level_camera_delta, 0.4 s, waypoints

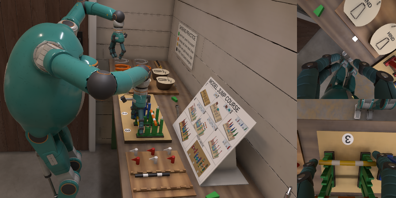R 8 623 1072, 0 100 -1, -23 1 97, 126, tips 0 -74 146, 12 66 150, -12 75 146. L -149 496 1647, 1 100 0, 80 -1 -60, 28, tips 0 23 145, 12 -22 146, -12 -22 147. Base. Camera 685, 4 42 90, 100 -9 0

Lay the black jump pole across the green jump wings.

R498492500t500498499i500508497m500499500 L500500500500500500501t500501500i500500500m500500500 B500500500
